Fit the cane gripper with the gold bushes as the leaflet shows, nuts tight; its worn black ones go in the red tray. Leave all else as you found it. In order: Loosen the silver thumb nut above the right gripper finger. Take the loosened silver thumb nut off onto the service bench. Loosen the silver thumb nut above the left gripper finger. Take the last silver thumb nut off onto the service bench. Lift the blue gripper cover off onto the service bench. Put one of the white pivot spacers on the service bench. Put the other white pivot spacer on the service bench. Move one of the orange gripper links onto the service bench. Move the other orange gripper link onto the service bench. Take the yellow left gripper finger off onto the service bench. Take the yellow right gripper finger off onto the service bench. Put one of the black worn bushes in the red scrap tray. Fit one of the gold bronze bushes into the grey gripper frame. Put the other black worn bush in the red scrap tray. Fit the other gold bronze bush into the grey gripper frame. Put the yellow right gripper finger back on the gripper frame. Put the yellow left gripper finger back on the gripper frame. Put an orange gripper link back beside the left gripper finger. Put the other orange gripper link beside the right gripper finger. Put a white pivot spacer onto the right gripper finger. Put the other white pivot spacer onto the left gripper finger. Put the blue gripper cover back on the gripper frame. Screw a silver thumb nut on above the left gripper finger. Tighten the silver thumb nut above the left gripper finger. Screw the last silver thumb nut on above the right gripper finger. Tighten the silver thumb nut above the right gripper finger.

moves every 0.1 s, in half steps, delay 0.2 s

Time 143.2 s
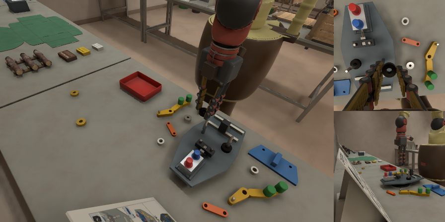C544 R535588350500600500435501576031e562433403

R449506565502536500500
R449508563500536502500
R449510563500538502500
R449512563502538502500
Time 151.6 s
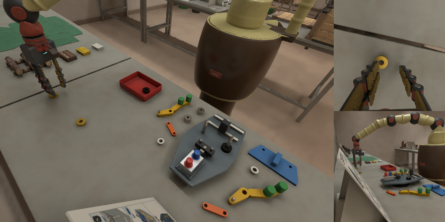C544 R397612393500600499547500588045e488501426

R504490501
hold
hold
hold
hold
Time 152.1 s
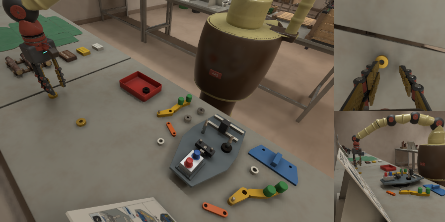C544 R397612393500600499547500588045e488500426

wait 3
R506494501
hold
R504494501
hold
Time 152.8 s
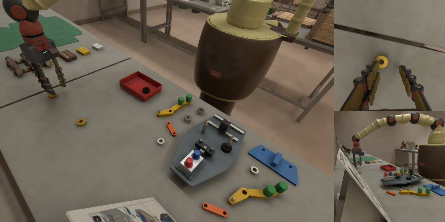C544 R397612393500600499547500588045e488500426

hold
B502498500
B508494500
B516489500
R500500500 B521485500
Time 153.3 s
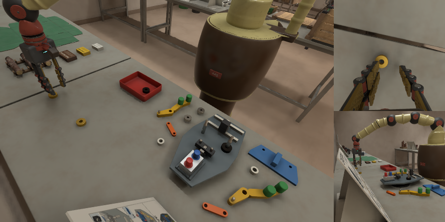C544 R397612393500600499547500588045e487500426

B521485500
B516488500
hold
hold
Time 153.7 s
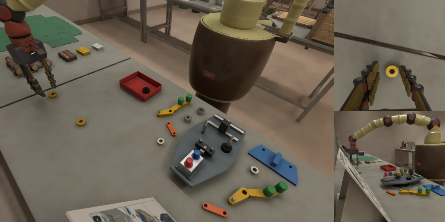C544 R387613390501600500547500588045e478501423

hold
hold
hold
hold
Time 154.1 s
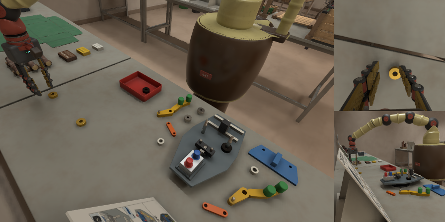C544 R385610390500600499547501588045e476498423

hold
hold
R522490504
R534490504
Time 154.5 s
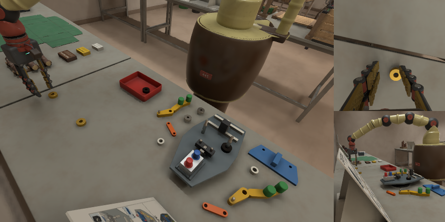C544 R385612389500600499547500588045e476500423

R534494504
R530502503
R520504501
hold
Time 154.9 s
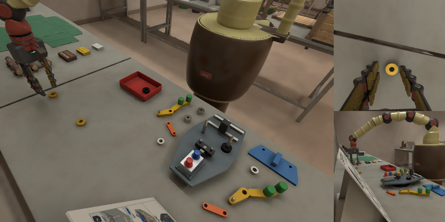C544 R390611390500600499547501588045e478493423

hold
hold
R502512502
R502524502
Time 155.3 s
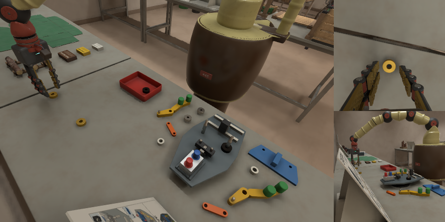C544 R392612390500600499547500588045e478492423

R504522503
R502504500
R504500501
R504502501
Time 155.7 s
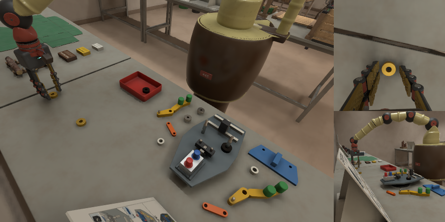C544 R392616390500600500547500588045e478495422

R504502501
hold
hold
R504494501500500500475
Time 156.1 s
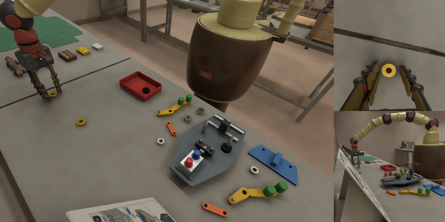C544 R392618390500600499547500588045e478496422

hold
hold
hold
hold
hold
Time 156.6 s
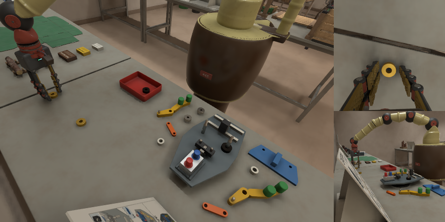C544 R392618390500600499547500588043e478496422

hold
hold
hold
hold
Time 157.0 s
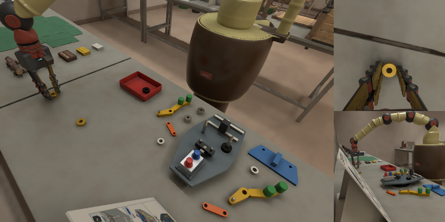C544 R392618390500600499547500588032e478496422

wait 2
R502492500
R504486501
R512478498
R525472494
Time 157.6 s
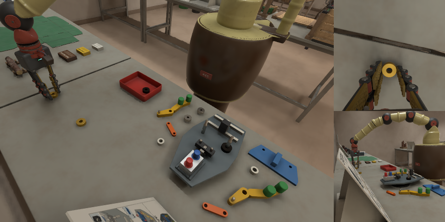C544 R392617390501600499547500588031e478496422

R551464486
R573460475
R592460470
R602462468
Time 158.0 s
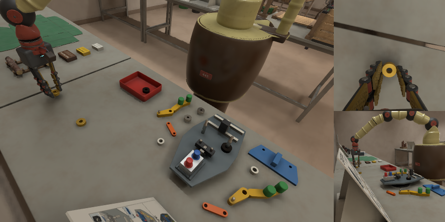C544 R397613389500600499547501589031e481487422

R604466468500502498500
R604468468
R604470468
R605472466
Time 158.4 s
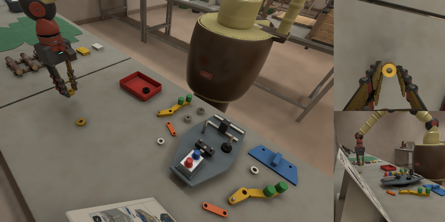C544 R418605382499600499547501588031e491469418

R605474466
R605474466
R607474467
R607474467
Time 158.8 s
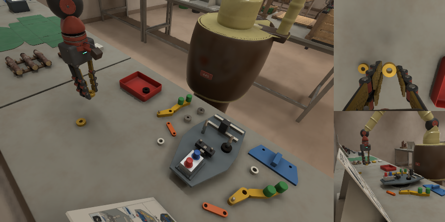C544 R440600375499600499547501588031e504456414

R605474466500502498500
R607476467
R607478465
R607480467
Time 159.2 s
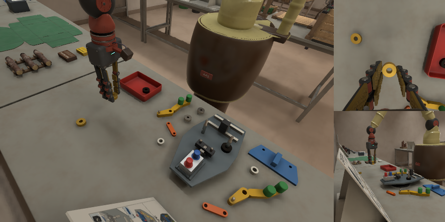C544 R463595369499600500548501588031e517446410

R605480466
R605480466
R607482467
R607482467
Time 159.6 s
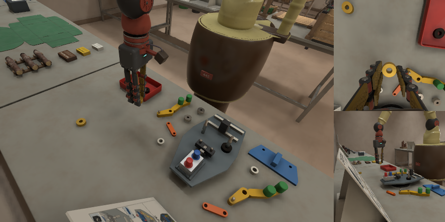C544 R486592361499600500548501588031e530439407

R605482466
R605484466498502498500
R605488466
R605490466
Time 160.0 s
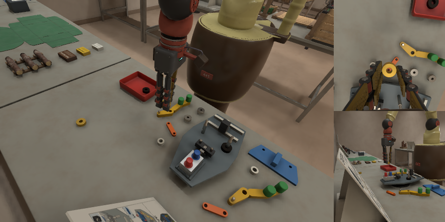C544 R509588354499600500548501588031e543434405

R598496469
R585500473
R557506483
R530510491
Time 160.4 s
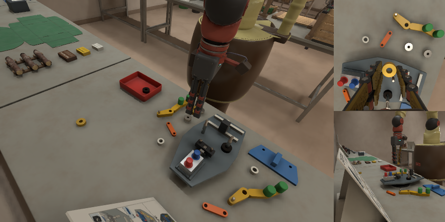C544 R532587347499600500549501587031e555431402

R511506498
R502500500
hold
hold
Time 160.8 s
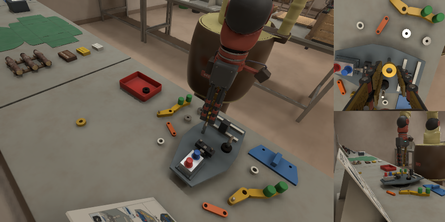C544 R540589345500600500549500587031e559432399

hold
hold
R495498503
hold
hold
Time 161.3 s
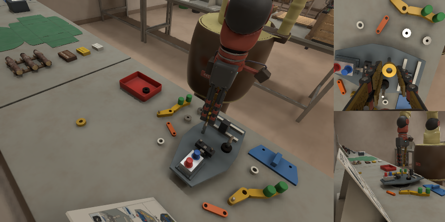C544 R541589345500600499549500587031e559432399

R500496502
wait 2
R500498502
R500504502
R499510504
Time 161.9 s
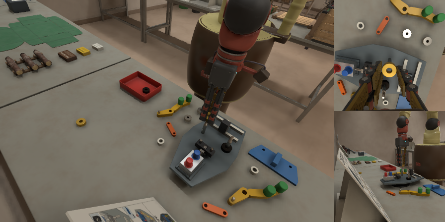C544 R540589345500600499549500587031e559433399

R499514504
R500522502
R500532502
R500538502
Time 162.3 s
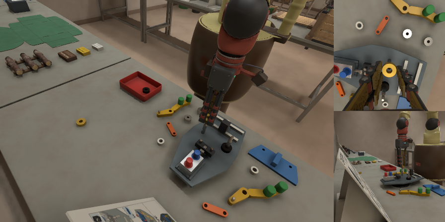C544 R540592345500600500549500587031e558434398

R499540504
R500540502
R500540502
R500528502
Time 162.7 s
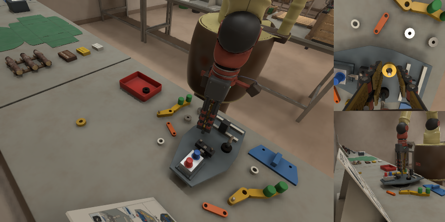C544 R540600345500600500549500587031e556440393

R500516502
R500504502
hold
R500498502
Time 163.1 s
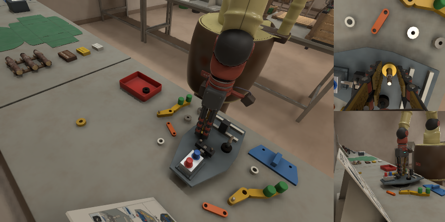C544 R540608345500600500549500587031e555445389

hold
R500498502500500500515
R500498502500500500514
hold
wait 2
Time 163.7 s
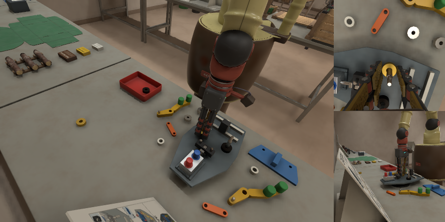C544 R540608345500600500549500587032e555445389

hold
hold
hold
R500486502
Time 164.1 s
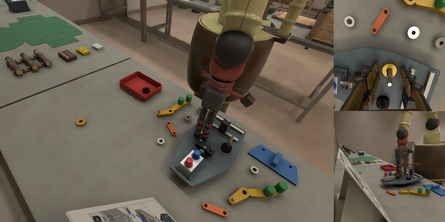C544 R540608345500600500549500587045e555445389

R500472502
R500452502
R499440504
R499434504
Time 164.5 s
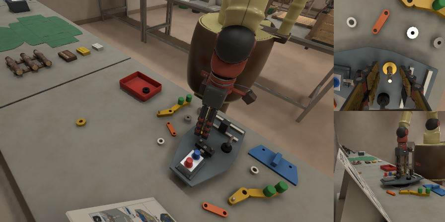C544 R540604344500600499549500587045e555443390

R500438500
R507456493502504500500
R519476485502508500500
R536486467500516500500
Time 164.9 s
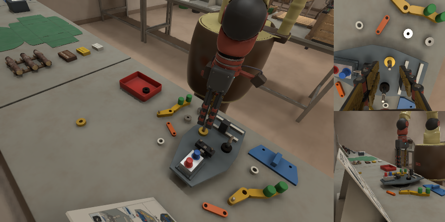C544 R540591344500600499549501587045e558435397

R552488454500522498500
R559492449500524498500
R554498452500522500500
R538504468498516500500
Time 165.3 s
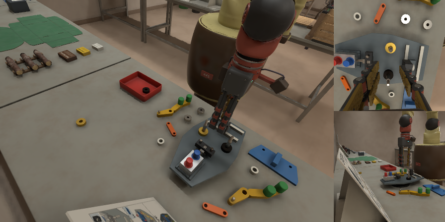C544 R549589336500600500560500580045e563434396

R521506481498510498500
hold
hold
hold
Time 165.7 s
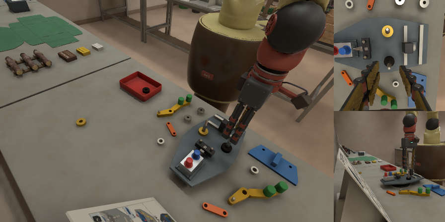C544 R556591329500600500568500573045e567437391

hold
R500512502
R500530502
R499544504
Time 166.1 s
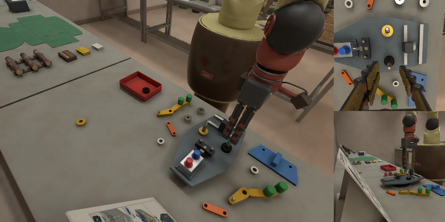C544 R556591330500600500568500573045e567437391

R500548502
R499550504
R499548504
R499532504
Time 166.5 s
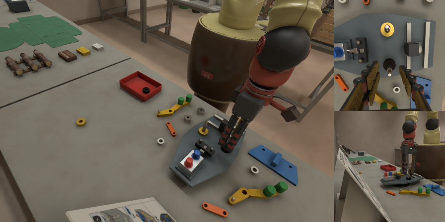C544 R556601329501600500568499573045e566443386

R500514502
hold
hold
hold
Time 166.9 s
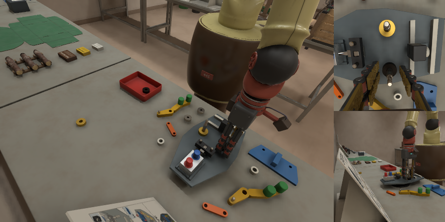C544 R556608330501600500568499573045e565448382

R500496502500500502475
hold
hold
hold
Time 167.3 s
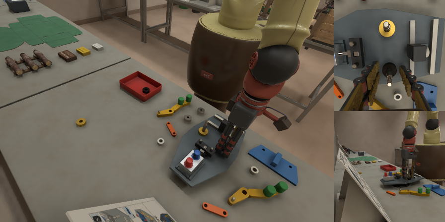C544 R556607329500600500568500573045e565448382

hold
hold
hold
hold
